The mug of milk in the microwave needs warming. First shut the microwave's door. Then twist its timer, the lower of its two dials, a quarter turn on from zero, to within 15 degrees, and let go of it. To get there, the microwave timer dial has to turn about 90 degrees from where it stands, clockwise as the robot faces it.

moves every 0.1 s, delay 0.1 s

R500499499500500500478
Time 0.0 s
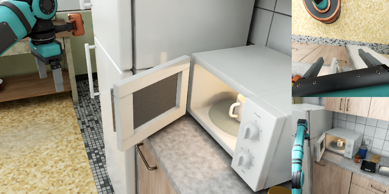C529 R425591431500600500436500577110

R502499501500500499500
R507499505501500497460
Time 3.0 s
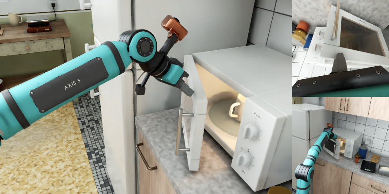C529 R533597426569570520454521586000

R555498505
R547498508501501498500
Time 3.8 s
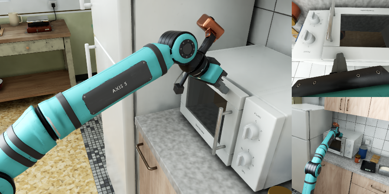C529 R558597430571567522455519587000

hold
hold
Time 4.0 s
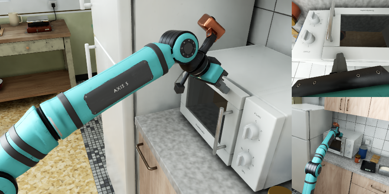C529 R558597430570568521455519587000

R500497499
R494495494501498498500
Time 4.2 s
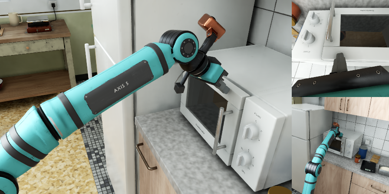C529 R558597430570568521455519587000

R484495484503495494500
R474497471505492490500
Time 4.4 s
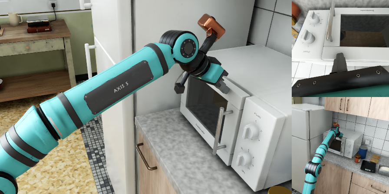C529 R558597430570567522455519587000

R471505458508491485500
R473517453509491483500
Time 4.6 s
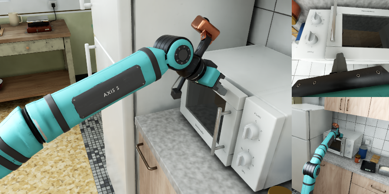C529 R554597425573562527452519585000

R481531454510493482500
R489541457510496481500
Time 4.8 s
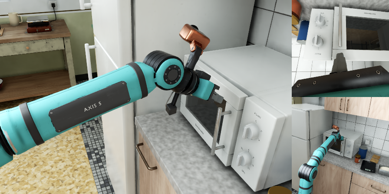C529 R550600417577553535449520584000

R497548462509499480500
R502551466508502480540
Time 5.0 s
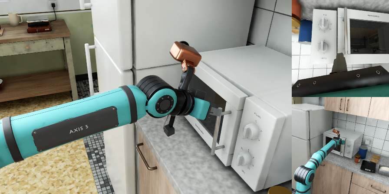C529 R549607410582542540449520584000

R507553472507504480540
R512554476506506480540
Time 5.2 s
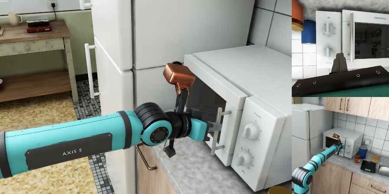C529 R549616405586530540452522585010

R517552483505507482540
R521549488503506486524
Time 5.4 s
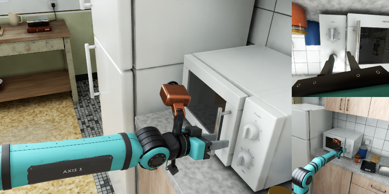C529 R551625402590519538458524588050

R522537493501505491500
R518525497
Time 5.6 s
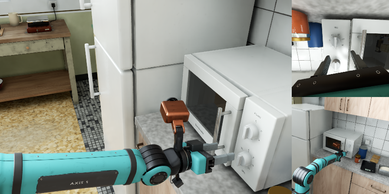C529 R555633400593511536463525589064

R511511500
hold
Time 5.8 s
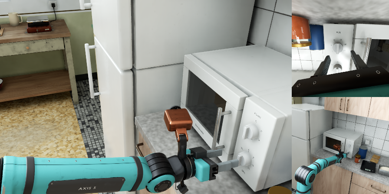C529 R558637400594508534465526590064

hold
hold
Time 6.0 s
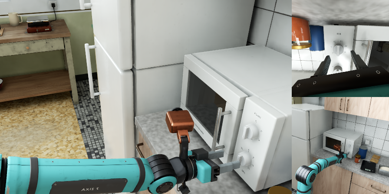C529 R559638400594508534465526590064

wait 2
R498498500
R497497500
R497496500
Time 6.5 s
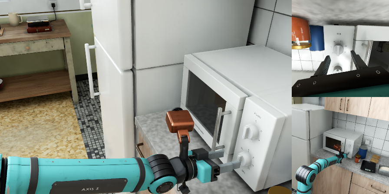C529 R559638400594509534465526590064

hold
hold
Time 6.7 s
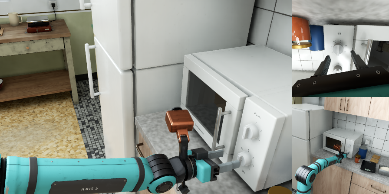C529 R559638400594509534465526590064

hold
R494499502500501500460
R488499504500501500460
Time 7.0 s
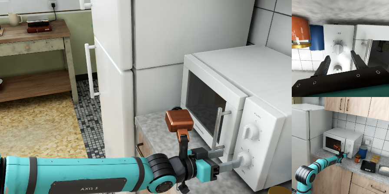C529 R559638400594509534465526590064

R477498510500501500460
R469497517500500500468
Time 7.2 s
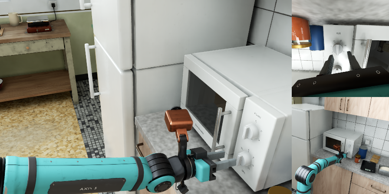C529 R558638400594509533466526590032

R464497527
R466496534500501500500
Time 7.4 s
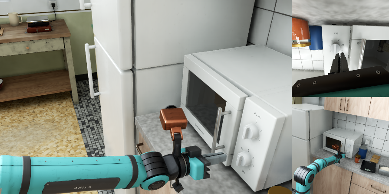C529 R553638402594509533466526590000

R477498537
R492499535500501500500
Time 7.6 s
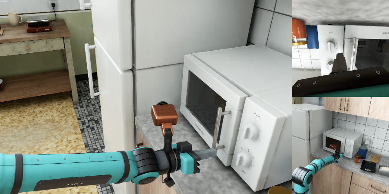C529 R547637407594509533466526590000

R507499526
R517499518
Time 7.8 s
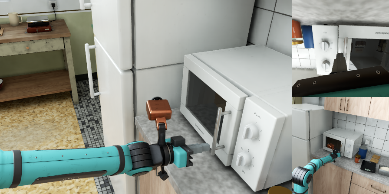C529 R545637414594509532467526591000

R519498511
R517497507
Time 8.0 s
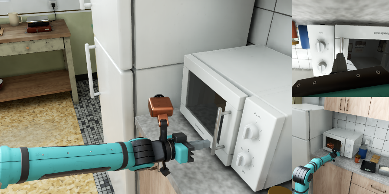C529 R547637417594509532467526591000

R514498506
R513498505
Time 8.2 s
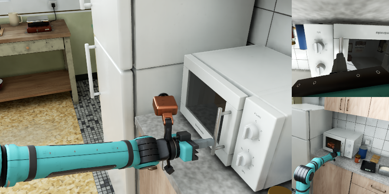C529 R551637419594509532467526591000

R515497506
R516497507
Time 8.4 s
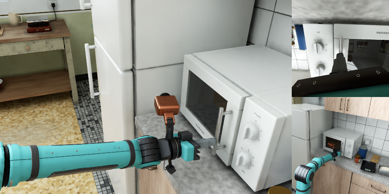C529 R552637419594509532467526591000

R514497507
hold
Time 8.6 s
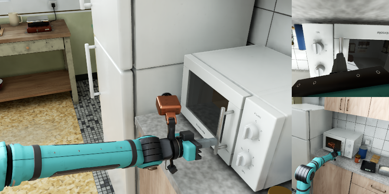C529 R553637419594509531467526591000

R508497505
hold
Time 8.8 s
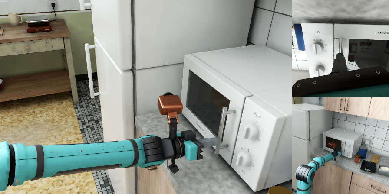C529 R554637419595509531468526591000

hold
R503497503
R497498501
R486498494
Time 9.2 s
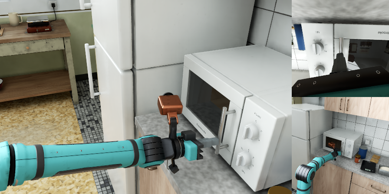C529 R554637419595509531468526591000

R476498486
R473498473
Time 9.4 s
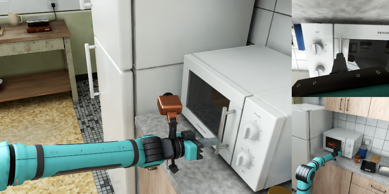C529 R553638420595509531467526591000

R479500464
R499504457
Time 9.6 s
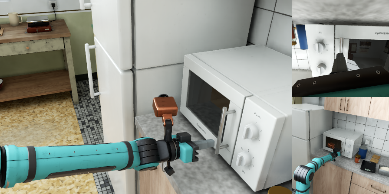C529 R549637416594508532467526591000

R517505456500500500540
R531505462500500500540
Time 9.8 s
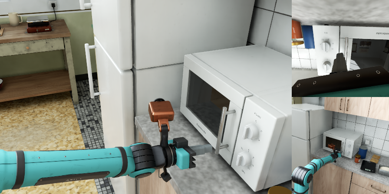C529 R547638409594508532467526591000

R537504472500500500540
R532502484500500500540
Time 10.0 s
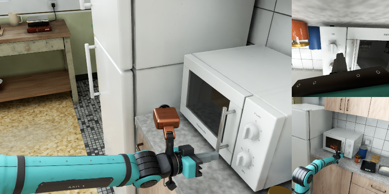C529 R552639402594508532467526591000

R523500491500500500540
R512498497500500500540
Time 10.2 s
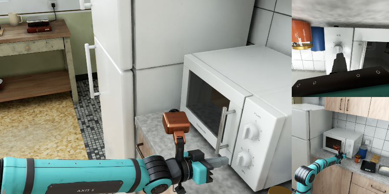C529 R558640399594509532467526591000

R504498498500501500540
R500498500500501500536
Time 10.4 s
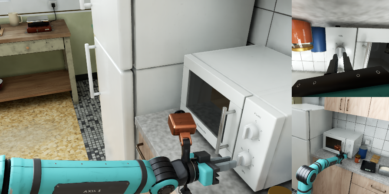C529 R561640398594509532466526591027

hold
hold
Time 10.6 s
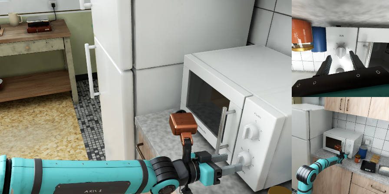C529 R561640398594509532467526591063

hold
hold
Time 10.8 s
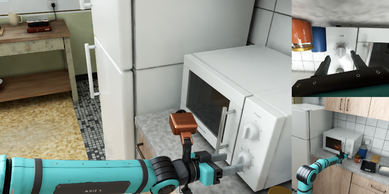C529 R561640398594509532467526591063

hold
R505499502
R512500505
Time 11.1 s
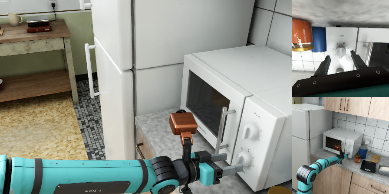C529 R561640398594509532467526591063

R520500508
R523501509
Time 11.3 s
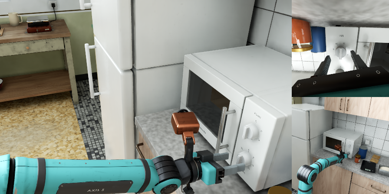C529 R564640399594509532467526591063

R520499508
R515499506
